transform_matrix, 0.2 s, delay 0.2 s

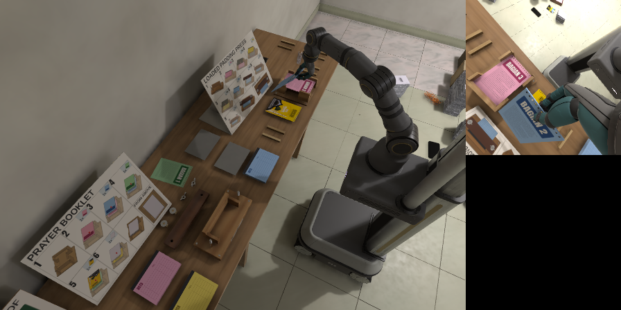R 533 -180 201, 65 0 -76, -76 -2 -65, 0, tips 13 35 104, 18 46 105, 3 44 106. Base. Camera 302 890 1097, 26 -50 -82, -89 -46 0
matrix: 0.018 -0.757 0.653 0.533 -1.000 -0.021 0.003 -0.180 0.012 -0.653 -0.757 0.201; gripper: 0.000; thumb: 0.013 0.035 0.104; index: 0.018 0.046 0.105; middle: 0.003 0.044 0.106
base: 0.000 0.000 0.000

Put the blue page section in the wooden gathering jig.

matrix: 0.016 -0.711 0.703 0.520 -1.000 -0.028 -0.006 -0.288 0.024 -0.703 -0.711 0.186; thumb: 0.014 0.046 0.100; index: 0.017 0.041 0.103; middle: 0.004 0.039 0.104
